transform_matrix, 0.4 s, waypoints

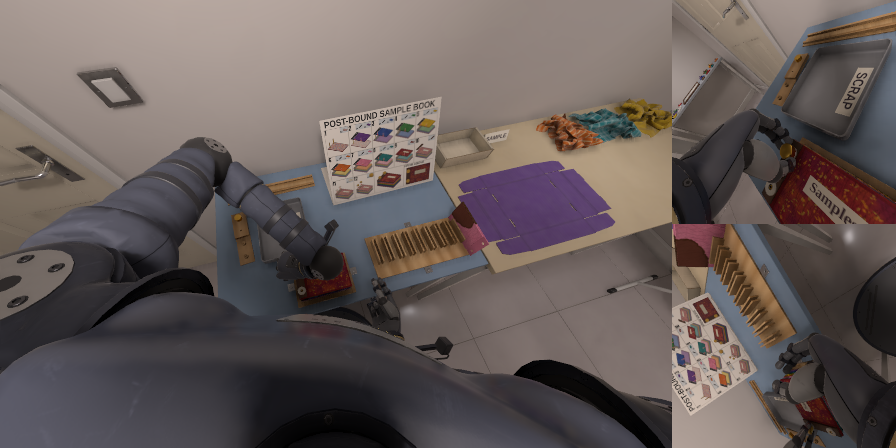R 263 -62 125, 82 58 3, 26 -33 -91, 16, tips 15 32 125, 24 62 125, 7 63 126, -9 40 66, -21 39 59. L 265 171 77, 0 0 -100, -5 -100 0, 18, tips 15 -30 124, 24 -63 125, 6 -63 126, -10 -43 56, -22 -42 51. Base. Head 13 63. Camera 111 15 736, 44 10 -89, 23 -97 0
right matrix: 0.515 0.258 0.818 0.263 -0.750 -0.326 0.575 -0.062 0.415 -0.910 0.025 0.125; gripper: 0.016; thumb: 0.015 0.032 0.125; index: 0.024 0.062 0.125; middle: 0.007 0.063 0.126; ring: -0.009 0.040 0.066; little: -0.021 0.039 0.059
left matrix: 0.999 -0.048 -0.004 0.265 -0.048 -0.999 -0.003 0.171 -0.004 0.004 -1.000 0.077; gripper: 0.018; thumb: 0.015 -0.030 0.124; index: 0.024 -0.063 0.125; middle: 0.006 -0.063 0.126; ring: -0.010 -0.043 0.056; little: -0.022 -0.042 0.051
base: 0.000 0.000 0.000
head: 0.234 1.100

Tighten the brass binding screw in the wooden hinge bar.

right middle: 0.006 0.063 0.125
left matrix: 0.999 -0.046 -0.005 0.265 -0.046 -0.999 -0.003 0.170 -0.004 0.004 -1.000 0.077; gripper: 0.029; thumb: 0.015 -0.023 0.124; index: 0.024 -0.069 0.125; middle: 0.006 -0.070 0.125; ring: -0.010 -0.042 0.057; little: -0.022 -0.041 0.051
